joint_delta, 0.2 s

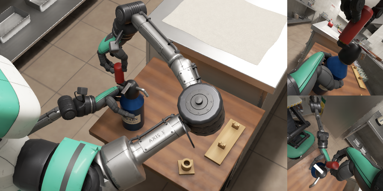R joints 126 48 -105 102 121 -76 -39, 457 -138 263, 0 -30 -95, 1 95 -30, 21, tips 15 30 124, 24 66 125, 5 67 124, -10 41 58, -21 40 53. L joints 18 6 -45 104 20 -31 70, 447 -190 101, -1 -95 -31, -100 1 0, 68, tips 16 -6 124, 22 -88 125, 4 -90 125, -12 -91 121, -26 -90 109. Torso joints 229. Camera -235 -449 1135, 57 19 -80, 31 -95 0

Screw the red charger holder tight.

R557520449555420561819485t506541479i497479492m500480491r500501498l500501499 L502498500498502494502485t503452488i499527498m500515498r500508500l500500500
